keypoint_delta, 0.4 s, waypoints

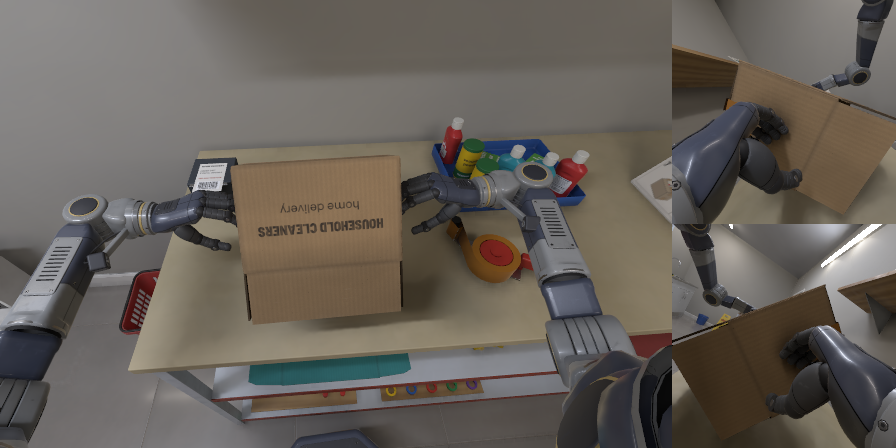R 141 468 398, -73 67 -15, -68 -73 2, 53, tips 15 13 124, 21 81 125, 4 80 125, -12 80 121, -28 83 109. L -193 470 362, 75 67 0, -66 73 -17, 53, tips 15 -13 124, 21 -81 125, 4 -81 125, -13 -81 122, -28 -83 109. Base. Head -7 50. Camera 658, 0 77 64, 100 0 0

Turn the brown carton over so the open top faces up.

R479512506493478442490470477t500500500i500500500m500513501r500500500l500500500 L481510504516480446512473480t500500500i500499500m499487501r500501500l500500500 B500500500
